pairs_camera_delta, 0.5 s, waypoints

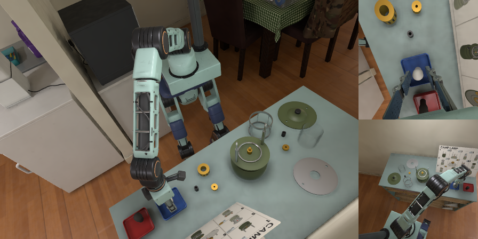R -39 302 815, 19 61 77, 50 62 -61, 46. Base. Camera 1706, -20 -60 -77

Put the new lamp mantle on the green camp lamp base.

position x=+0 y=+1 z=+1 rotation rx=-0.1 ry=+0.0 rz=+0.0 grip=-20 | base forward=+0 left=+0 turn_left=+0.0
